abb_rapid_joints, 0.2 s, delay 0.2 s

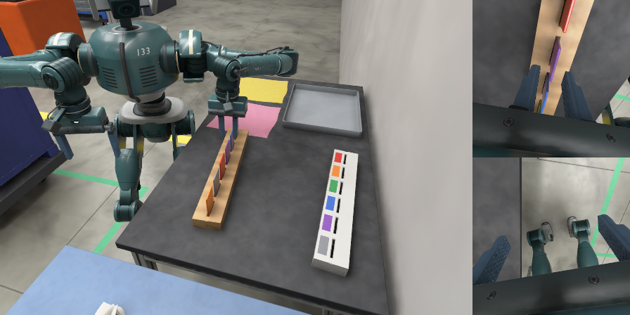R joints 105 16 -90 83 -76 96 -113, 475 -30 201, 0 0 -100, 0 -100 0, 110. L joints 79 82 -65 130 98 -102 35, 321 325 145, 1 1 -100, -25 -97 -1, 28. Torso joints 317. Base. Camera 1092 301 654, -78 5 -62, 7 100 0
T_ROB_R: MoveAbsJ [105.1,16.3,-89.6,83.0,-76.1,96.3,-112.5], vmax, fine, tool0;
T_ROB_R: g_MoveTo 110.0;
T_ROB_L: MoveAbsJ [78.9,81.6,-64.8,130.3,97.6,-101.9,34.6], vmax, fine, tool0;
T_ROB_L: g_MoveTo 28.4;
Set_torso [317.3];
Set_base [0.0,0.0,0.0];

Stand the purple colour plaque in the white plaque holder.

T_ROB_L: MoveAbsJ [77.5,81.8,-65.6,131.1,96.2,-100.3,34.5], vmax, fine, tool0;
T_ROB_L: g_MoveTo 27.7;
Set_base [0.0,-0.2,0.0];
